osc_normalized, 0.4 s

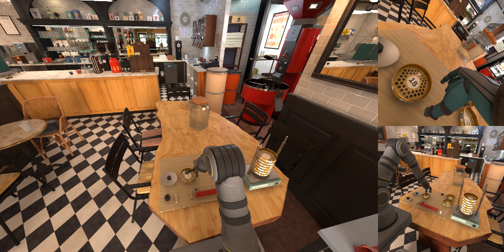R 534 -9 85, 0 -2 -100, 99 -12 0, 43, tips 13 1 104, 12 77 105, 5 37 62. Base. Camera 27 141 788, 81 -17 -56, -20 -98 0

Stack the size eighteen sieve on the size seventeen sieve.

[0.101, 0.194, -0.130, 0.013, 0.008, 0.016, -0.08, 0.000, 0.000, 0.000, 0.000, 0.000, 0.000, 0.000, 0.000, 0.000, 0.000, 0.000, 0.000]
